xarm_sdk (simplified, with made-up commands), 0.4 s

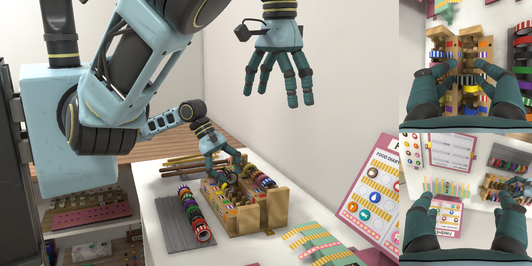R 392 -268 416, 0 0 -100, 0 100 0, 112, tips 19 -66 131, 19 66 131, -19 66 131, -19 -66 131. L 454 -13 131, 24 -56 -79, -90 19 -40, 29, tips 19 24 130, 19 -22 130, -19 -27 131, -19 27 131. Base. Camera -15 -735 532, 44 85 -30, 88 -47 -3
right.set_servo_cartesian([392.5, -267.7, 416.0, 179.8, -0.1, 179.9])
right.set_gripper_position(850)
right.move_thumb(18.6, -65.8, 131.2)
right.move_index(18.6, 65.7, 131.2)
right.move_middle(-18.6, 65.7, 131.2)
right.move_ring(-18.6, -65.7, 131.2)
left.set_servo_cartesian([454.3, -13.1, 131.3, -153.0, -27.1, -114.7])
left.set_gripper_position(224)
left.move_thumb(18.6, 23.6, 130.2)
left.move_index(18.6, -22.0, 130.1)
left.move_middle(-18.6, -27.3, 130.6)
left.move_ring(-18.6, 26.8, 130.8)
base.move(0.0, 0.0, 0.0)

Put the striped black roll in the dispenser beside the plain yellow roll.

right.set_servo_cartesian([392.3, -267.4, 416.2, 179.9, 0.0, 179.9])
left.set_servo_cartesian([455.1, -11.8, 92.2, -152.6, -27.0, -114.4])
left.move_thumb(18.6, 23.4, 130.2)
left.move_index(18.6, -21.3, 130.1)
left.move_middle(-18.6, -22.8, 129.8)
left.move_ring(-18.6, 22.5, 130.0)
